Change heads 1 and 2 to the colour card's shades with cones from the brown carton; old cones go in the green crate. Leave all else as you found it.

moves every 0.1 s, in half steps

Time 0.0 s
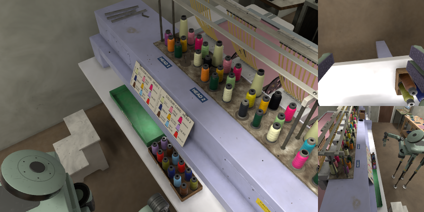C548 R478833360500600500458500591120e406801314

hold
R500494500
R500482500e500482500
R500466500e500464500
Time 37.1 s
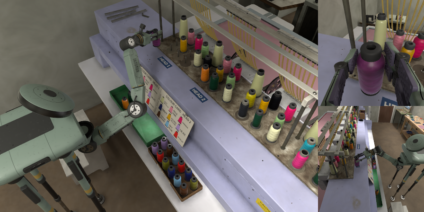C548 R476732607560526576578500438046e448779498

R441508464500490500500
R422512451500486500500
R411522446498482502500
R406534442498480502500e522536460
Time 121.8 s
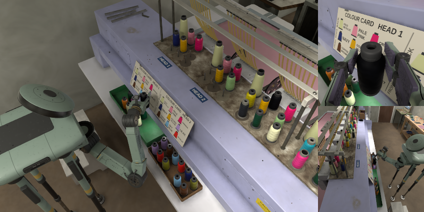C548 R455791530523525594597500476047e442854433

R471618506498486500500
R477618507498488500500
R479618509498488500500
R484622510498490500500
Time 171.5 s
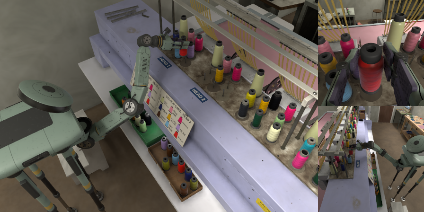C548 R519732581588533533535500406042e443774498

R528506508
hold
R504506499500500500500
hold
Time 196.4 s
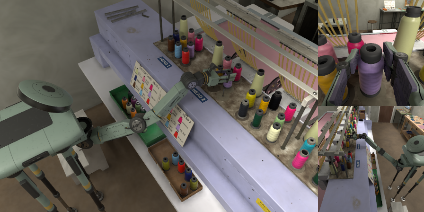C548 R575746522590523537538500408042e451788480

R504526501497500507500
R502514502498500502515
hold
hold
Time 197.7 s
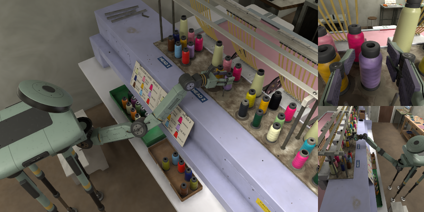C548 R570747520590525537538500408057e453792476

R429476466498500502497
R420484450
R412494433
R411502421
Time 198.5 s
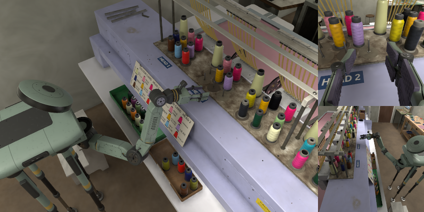C548 R533746490590526536537500407054e447809444

R413524417498500502500e467538433
R417538418499500504500e464548436
R424550422499500504500
R435568428
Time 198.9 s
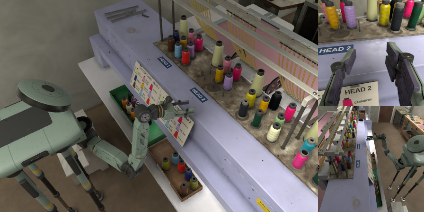C548 R515755473590527535536500407054e439820429

R445582432499500504500
R452594439e459594470
R462602447
R472612455499500504500
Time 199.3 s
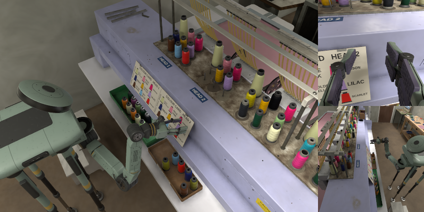C548 R506775460589528534536500407054e430841422

R479614458
R481616461
R484618463498500502500
R487614466498502502500
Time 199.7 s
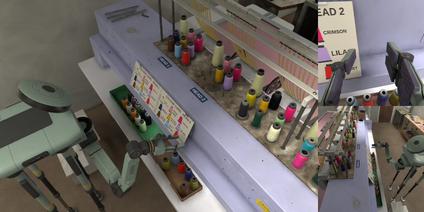C548 R502800452589530534535500406054e417864423

R489618468
R496618470499500504500
R500618473
R500616473
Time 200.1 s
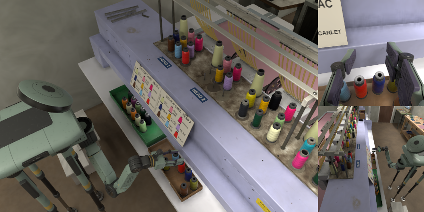C548 R501826446589531533535500406054e404884432

R498618472
R491610469500502502500
R487600468
R486576472498502502500
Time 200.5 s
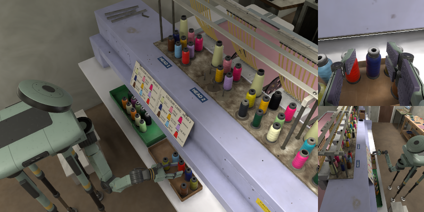C548 R499849439589531532534500406054e392897445

R488550480
R494524491
hold
R500500500
hold
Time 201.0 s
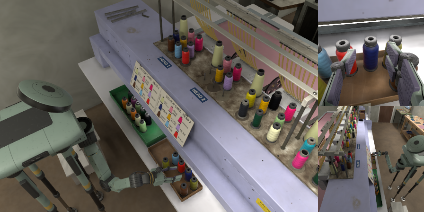C548 R498854437589532532534500406054e389900448

R502500500
R513506503
R527516511
R545524517
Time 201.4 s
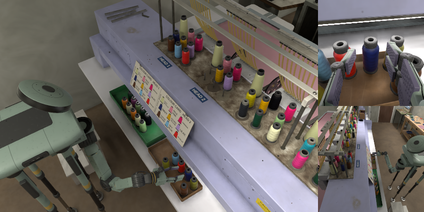C548 R502856439589532532534500406054e390900449

R553530519
R556530521
R550524516
R542518515500500500500
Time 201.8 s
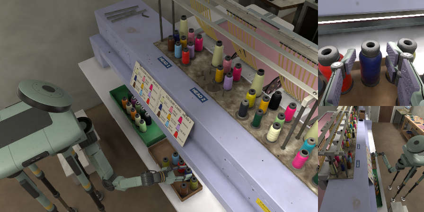C548 R513862443589532532534500406054e393899450

R531512512500500500466
R518506506
hold
R500500500
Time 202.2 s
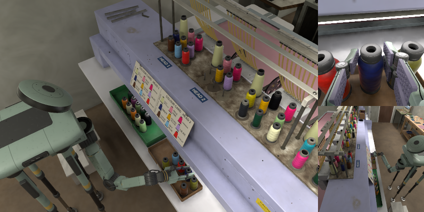C548 R517863444589533532534500406043e395898449

hold
hold
hold
hold
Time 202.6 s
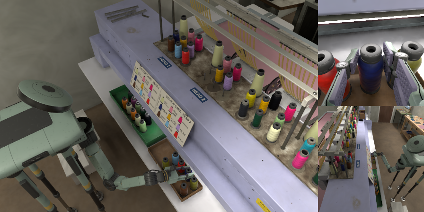C548 R517863444589533532534500406042e395898450

R498498498
R488488492
R477470487
R465444479
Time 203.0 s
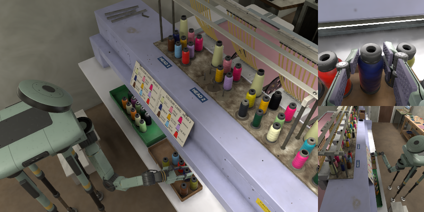C548 R513859442589532532534500406042e395898449

R457422472
R455410471
R455408473
R465426479
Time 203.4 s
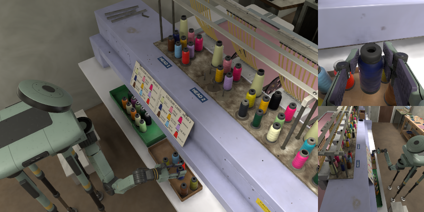C548 R503840436589533532534500406042e398892439

R479450486
R490476494
hold
hold
hold
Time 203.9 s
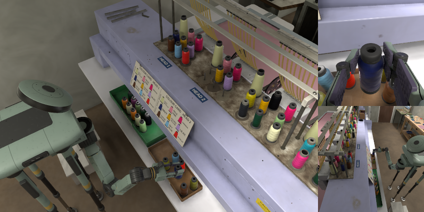C548 R501835435589533532534500406042e399889435

hold
R498484511
R494462522500502500500
R490436537500504500500
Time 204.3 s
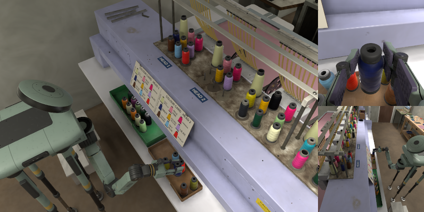C548 R501830438589533531533500406042e400887434

R487414552500504498500
R485400563
R483396565502502498500
R485396565502504498500
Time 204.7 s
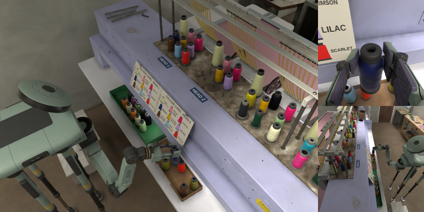C548 R497808451590531529530500405042e410876428

R488396566502504498500
R490396568500504498500
R492396567500504498500
R492398569502504498500
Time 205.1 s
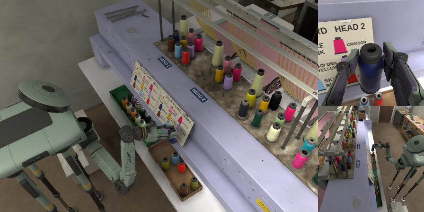C548 R495785466592531526527500404042e424854423

R493398571e553386501
R495398571500504498500e535372490
R497398570499504496500e523368495
R498400574501504496500
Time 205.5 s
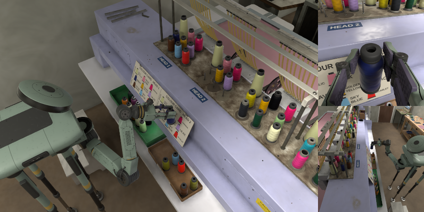C548 R494762482593530523524500403042e433826422

R503406579e520374526
R510412586502504498500
R516418593501504496500
R526430601501504496500
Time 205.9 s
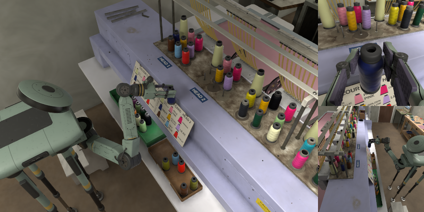C548 R497744501594528520521500402042e439801432

R534442603499504496500
R541454606499504496500
R548464608502504498500
R554476609502504498500
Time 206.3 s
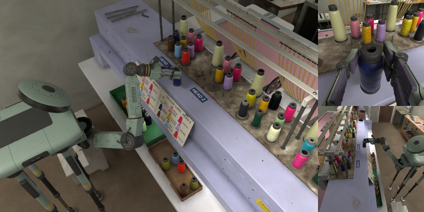C548 R506734525595528517518500402042e443785450

R558484610501504496500e525476605
R563490601e522488604
R571492593500502498500e512486596
R580496569500502498500
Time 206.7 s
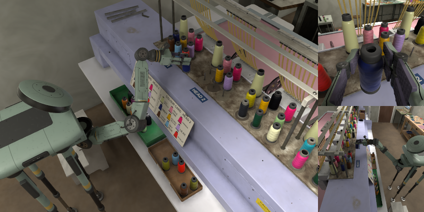C548 R520731546595527514515500401042e447779473

R587500545
R593506525
R591506515
R591504513
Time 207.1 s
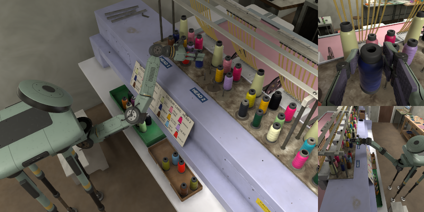C548 R540732552595527514515500401042e447777485

R588506512
R573506509
R555506507499500496500
R529504504
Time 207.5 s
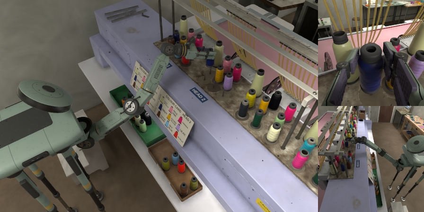C548 R554732554596526514515500401042e444774498

hold
R504504499500500500500
hold
hold
hold
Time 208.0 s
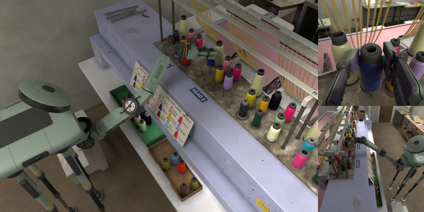C548 R554732554596526514515500401042e444775499

hold
hold
R500502498
hold
hold
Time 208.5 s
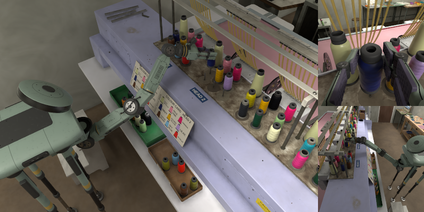C548 R554733553596526514515500401042e444775499

hold
R502516502498500502500
R504534501499500504500
R506550501499500506500
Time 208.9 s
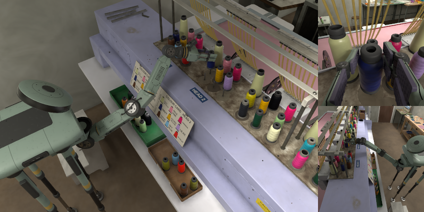C548 R555737554595528514515500401042e445777497

R506556499499500506500
R504550501499500506500
R504540499499500506500
R502528500
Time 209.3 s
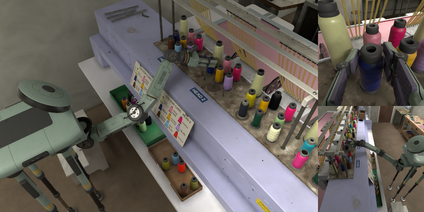C548 R556748554594532514515500401042e449782493

R502520500500500502515
R502510500
hold
hold
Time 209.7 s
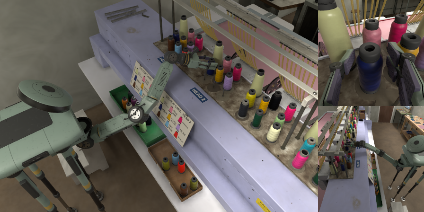C548 R556750554594532514515500401057e449784492

hold
hold
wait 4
R481492498
R462482494
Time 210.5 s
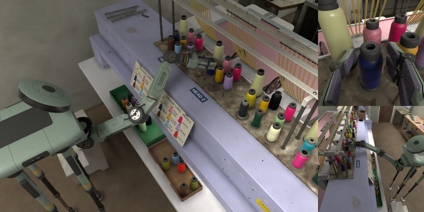C548 R553748554594532514515500401057e449784491

R440472488
R427470477498500502507
R424480449498498502500
R430492421500496500500
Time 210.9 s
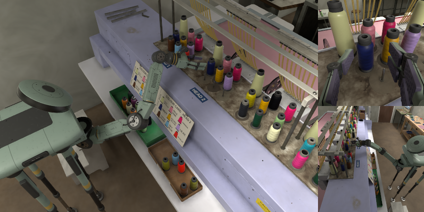C548 R538743546594532515516500401064e449783479

R436504401500494502500
R437508395500494502500
R437508397498494502500
R437508395498494502500
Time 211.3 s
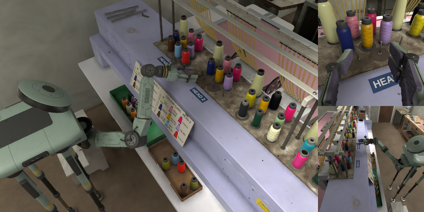C548 R524745523593532519520500402064e447789455

R438510395498492502500
R438514393500492502500
R443520396500494502500e469550421
R447530395498494502500e465560424
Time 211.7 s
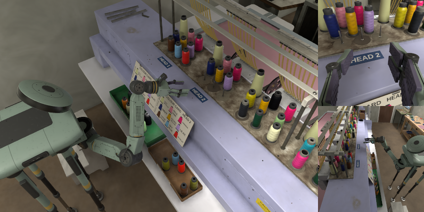C548 R510748501592531524525500403064e440799435

R451544398498492502500e462572426
R455556397500492502500
R465568403500494502500
R472578408498494502500
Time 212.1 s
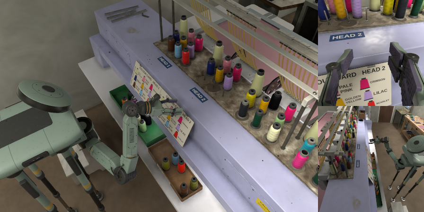C548 R501761479590531529530500405064e431816420

R480588414498492502500
R485594421500492502500
R488598427500494502500
R491602428500494502500
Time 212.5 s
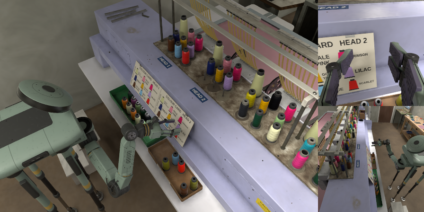C548 R498781463589532533535500406064e419840413

R493602430498494502500
R492598432498494502500
R491600428500494502500
R491600428500494500500
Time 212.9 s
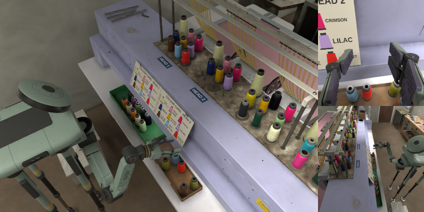C548 R496803447587532538540500408064e406862414

R491598430500494500500
R491598430500494502500
R491600428498494502500
R489598431498494502500
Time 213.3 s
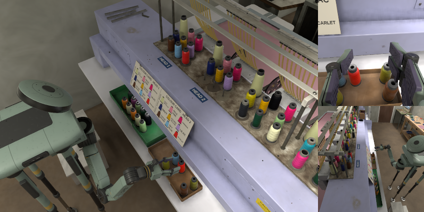C548 R494825432585532541544500410064e394878421

R489598429500494502500
R489596431500494502500
R490592433498494500500
R489584439498494500500
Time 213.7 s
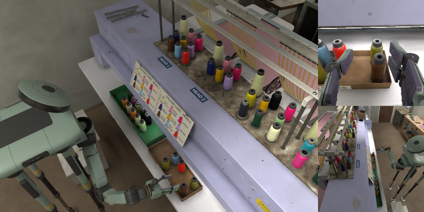C548 R492846417583532546548500412064e387887426

R491568451
R495542468500498502500
R497520484
R499506494
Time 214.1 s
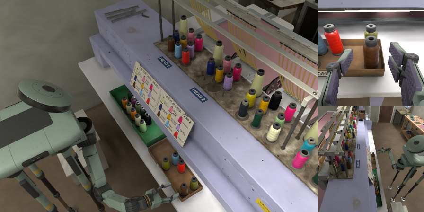C548 R491854411582532547550500413064e385888428

hold
hold
R512506508
R528516515
R541526522
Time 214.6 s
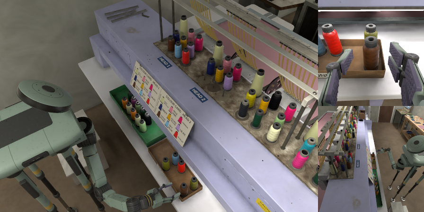C548 R493855412582533547550500413064e386889429

R551530528500500500495
R551530530
R546524525
R539518520
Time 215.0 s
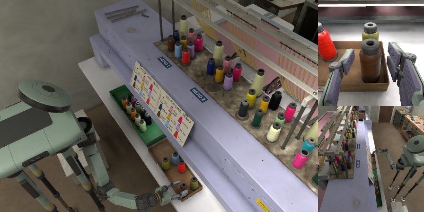C548 R504861418582533547550500413059e390889431

R530512518
R514508509
R505502503
hold
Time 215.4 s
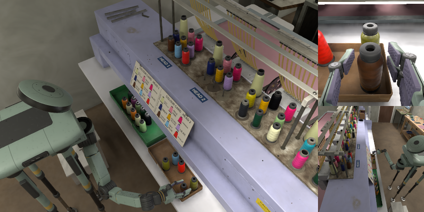C548 R508863420582533547550500413059e392889432

R500500500500500500461
hold
hold
hold
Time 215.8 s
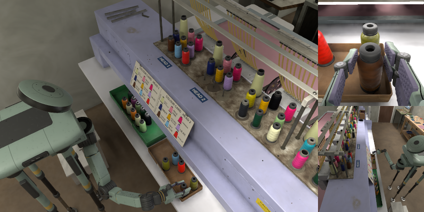C548 R508863420582533547550500413044e392889432

hold
hold
hold
hold
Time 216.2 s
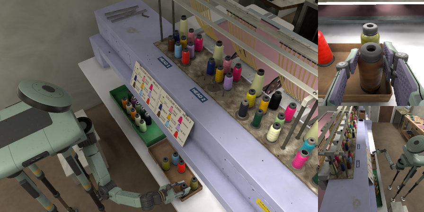C548 R508863420582533547550500413042e392889432

R500496500
R500482500
R500462500
R496440499
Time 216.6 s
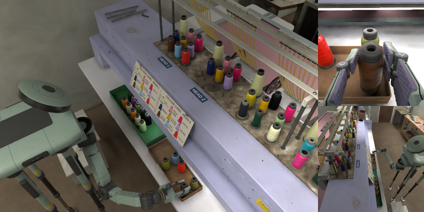C548 R508859420582533547550500413042e392888430

R493424495
R488416492
R483414489
R481430490
